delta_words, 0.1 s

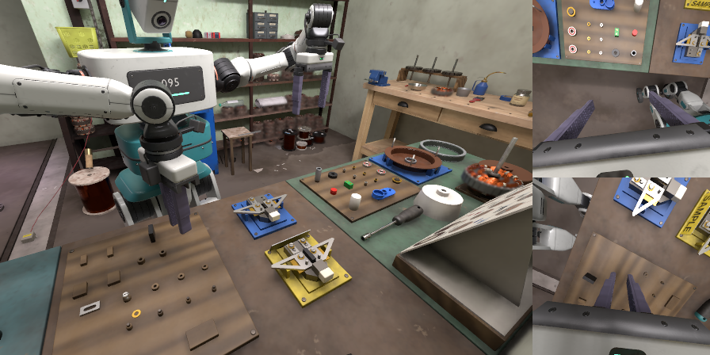R -178 365 404, 1 100 0, 75 0 -66, 26. L 154 225 842, 0 100 0, -74 0 -68, 128. Base. Camera 444, 1 52 85, 100 -2 0

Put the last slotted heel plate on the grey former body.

R left 40 down 2 near 45 cw 6 L right 0 tipaway 0 B500500500
